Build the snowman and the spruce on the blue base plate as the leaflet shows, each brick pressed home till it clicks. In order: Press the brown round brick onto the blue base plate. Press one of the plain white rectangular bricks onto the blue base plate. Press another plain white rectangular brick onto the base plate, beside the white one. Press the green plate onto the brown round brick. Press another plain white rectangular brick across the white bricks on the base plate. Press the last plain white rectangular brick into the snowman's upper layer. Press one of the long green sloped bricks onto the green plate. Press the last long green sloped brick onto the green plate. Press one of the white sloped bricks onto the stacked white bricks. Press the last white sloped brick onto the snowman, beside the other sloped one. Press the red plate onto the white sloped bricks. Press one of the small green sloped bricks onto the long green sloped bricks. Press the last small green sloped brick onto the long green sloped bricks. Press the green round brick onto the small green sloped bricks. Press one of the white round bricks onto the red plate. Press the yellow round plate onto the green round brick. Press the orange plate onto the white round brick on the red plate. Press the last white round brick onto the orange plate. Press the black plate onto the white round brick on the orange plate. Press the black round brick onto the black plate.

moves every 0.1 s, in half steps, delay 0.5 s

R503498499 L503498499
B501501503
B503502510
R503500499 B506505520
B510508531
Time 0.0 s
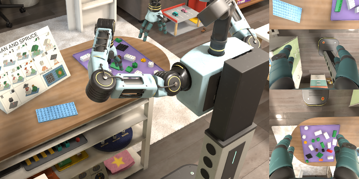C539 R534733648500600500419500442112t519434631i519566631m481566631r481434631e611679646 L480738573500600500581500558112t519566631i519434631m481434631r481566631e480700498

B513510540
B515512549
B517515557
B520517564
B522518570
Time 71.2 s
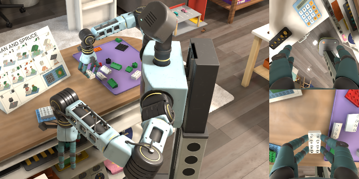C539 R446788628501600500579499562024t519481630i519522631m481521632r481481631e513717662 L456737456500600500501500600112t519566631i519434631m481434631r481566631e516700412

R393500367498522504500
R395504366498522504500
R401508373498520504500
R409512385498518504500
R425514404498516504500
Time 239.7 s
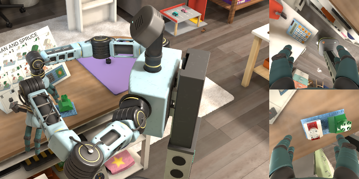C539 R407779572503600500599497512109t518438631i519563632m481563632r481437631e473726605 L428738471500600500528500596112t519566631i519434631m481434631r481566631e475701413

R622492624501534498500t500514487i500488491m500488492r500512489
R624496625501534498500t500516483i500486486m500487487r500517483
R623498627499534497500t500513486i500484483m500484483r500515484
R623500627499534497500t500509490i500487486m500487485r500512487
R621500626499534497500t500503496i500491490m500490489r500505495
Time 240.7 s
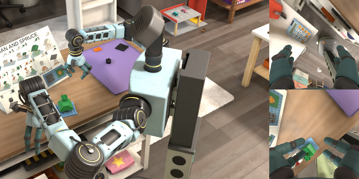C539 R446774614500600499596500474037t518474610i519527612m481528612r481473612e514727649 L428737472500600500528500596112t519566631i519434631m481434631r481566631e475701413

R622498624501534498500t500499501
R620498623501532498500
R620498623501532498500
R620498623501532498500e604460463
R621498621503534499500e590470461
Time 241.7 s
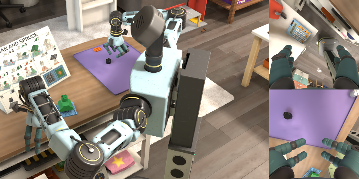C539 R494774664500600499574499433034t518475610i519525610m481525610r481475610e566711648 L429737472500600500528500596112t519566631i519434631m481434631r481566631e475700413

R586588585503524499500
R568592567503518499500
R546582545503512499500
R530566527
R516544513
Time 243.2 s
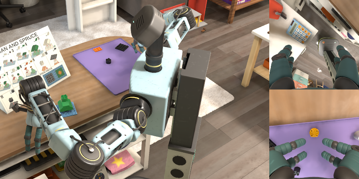C539 R523797695500600500553500415034t518475610i519525610m481525610r481475610e572710646 L428737472500600500528500596112t519566631i519434631m481434631r481566631e474700413

R500498496
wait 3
R502524496t500503499i500497499m500497499r500503499
R502550496t500504498i500494497m500494497r500506497
R501566498t500503499i500497499m500497499r500503499
R501564498t500505497i500492496m500493496r500508496e479524513
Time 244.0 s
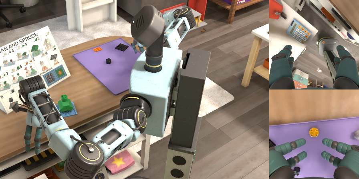C539 R522797694500600500553500415034t518475610i519525610m481525610r481475610e572710645 L429737472500600500528500596112t519566631i519434631m481434631r481566631e474700414

R501548498t500500501i500501501m500500501r500500501
R503530499t500499501m500501501r500499501
hold
Rr500498501
hold
R501500498
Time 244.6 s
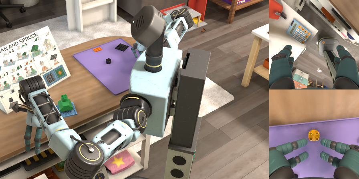C539 R522806694500600499553499415023t518480608i519519607m481520607r481481607e568713648 L428737472500600500528500596112t519566631i519434631m481434631r481566631e475700414

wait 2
Rt500505500i500495500m500495500r500505500
hold
Rt500503500m500495500r500505500
Rt500499500i500501500m500495500r500505500
Rm500495500r500505500
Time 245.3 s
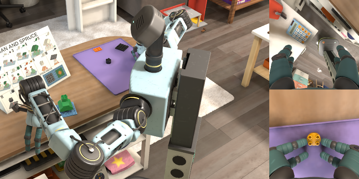C539 R522809694500600500553500415028t518478609i519522609m481522609r481478609e568713648 L429737472500600500528500596112t519566631i519434631m481434631r481566631e475700413

Rm500495500r500505500
Rt500499500m500495500r500505500
Rm500495500r500505500
Rm500495500r500505500
Rm500495500r500505500
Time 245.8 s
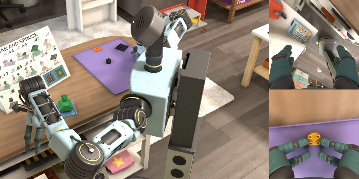C539 R522809694500600500553500415024t518480609i519520609m481514609r481486609e568713648 L429737472500600500528500596112t519566631i519434631m481434631r481566631e475700413

Rm500495500r500505500
Rt500502499i500498499m500499499r500501499
Rt500503498i500495498m500498497r500502497
hold
R501496498t500503499m500497497r500503497
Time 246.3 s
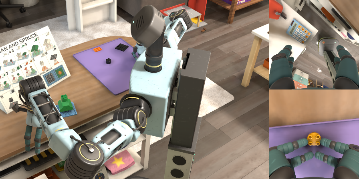C539 R522809694500600500553500415026t518479609i519521609m481508609r481492609e568713648 L429737472500600500528500596112t519566631i519434631m481434631r481566631e475700414

R501494498
R500488500i500497499
R503478499t500503499i500496498m500496498r500504498
R503458499i500495498
R501432498t500504498i500494497m500495497r500505497
R495412491500496500500i500493497r500506497
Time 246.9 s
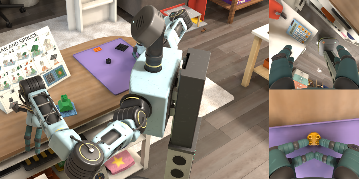C539 R522809694500600500553500415020t518481608i519518608m481506608r481494608e568713648 L429737472500600500528500596112t519566631i519434631m481434631r481566631e474700414

R486400481500492500500t500505497i500493496m500494496r500506496
R469396459500486500500i500492496r500507496
R451394436500480500500i500492495
R432402413500472500500e515490489
R418416395500464500500e503498497
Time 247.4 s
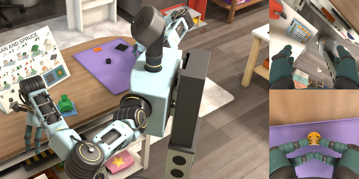C539 R522800694500600500553500415020t518482608i519518608m481506608r481494608e571711646 L429737472500600500528500596112t519566631i519434631m481434631r481566631e475700414

R410438383498460499500e491506507
R402464375498458499500e473512519
R400482370498456499500e456516527
R396492368498456499500e442524535
R395496366497454501500e426534539
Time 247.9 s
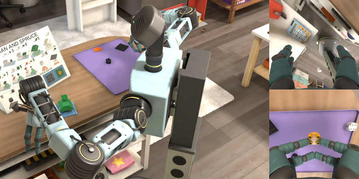C539 R512781682500600501564501424020t518482608i519518609m481506608r481495608e576707643 L429737472500600500528500596112t519566631i519434631m481434631r481566631e474700414

R395498366497454501500
R397500367497454501500
R396500368499456502500
R396500368499456502500
R396498368499456502500
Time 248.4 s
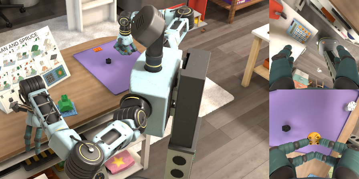C539 R493776658500600501584500445020t518482608i519518609m481506608r481495608e567711648 L428737472500600500528500596112t519566631i519434631m481434631r481566631e474700414

R396498368497456501500
R398498369499456502500
R399498367499456502500
R399498367499456502500
R397500367499456502500
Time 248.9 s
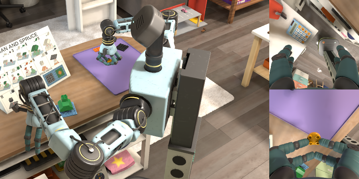C539 R474777635500600500595500470020t518482608i519518609m481506608r481495608e545720654 L429737472500600500528500596112t519566631i519434631m481434631r481566631e475700413

R396502368499456502500e351520430
R399506372499456502500
R402510375499458502500
R414514389499462502500
R428518407499468502500
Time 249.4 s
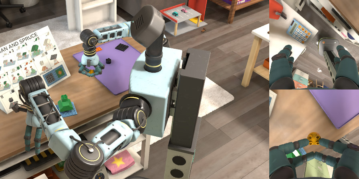C539 R453776610501600500600499499020t518482608i519518609m481506608r481495608e515729649 L428737472500600500528500596112t519566631i519434631m481434631r481566631e475700413

R450520434500476504500
R470522462
R487520484
hold
hold
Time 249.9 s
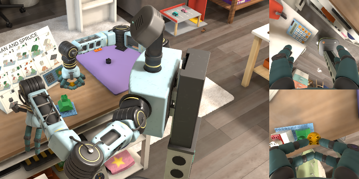C539 R433779584502600500596498529020t518482608i519518609m481506608r481495608e491731633 L428738472500600500528500596112t519566631i519434631m481434631r481566631e475701413

hold
hold
hold
hold
hold
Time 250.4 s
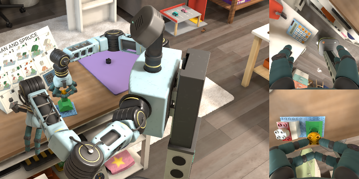C539 R429782579500600500594500535020t518482608i519518609m481506608r481495608e487732628 L428737472500600500528500596112t519566631i519434631m481434631r481566631e475701413

R504500506
hold
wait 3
R502506501490504494500
R500514500479506489500
R502516501479506489500
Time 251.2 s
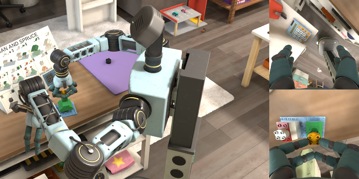C539 R429782579500600500594500535020t518482608i519518609m481506608r481495608e487732629 L428738472500600500528500596112t519566631i519434631m481434631r481566631e475701413

R502514501
R502508501
R502504501
hold
hold
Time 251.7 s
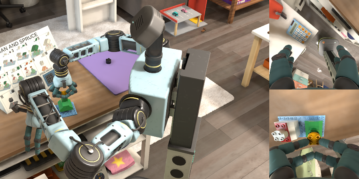C539 R429784579504600493595498533020t518482608i519518609m481506608r481495608e488734629 L428738472500600500528500596112t519566631i519434631m481434631r481566631e475701413

hold
R502502501
R502504501
R502506501
R502508501
R504510502
R504514500
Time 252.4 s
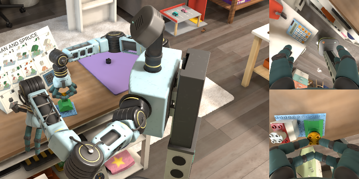C539 R429785579505599490595498532020t518482608i519518609m481506608r481495608e488734629 L428738472500600500528500596112t519566631i519434631m481434631r481566631e475701413

R504520500
R503524499
hold
R502516501
R504508502
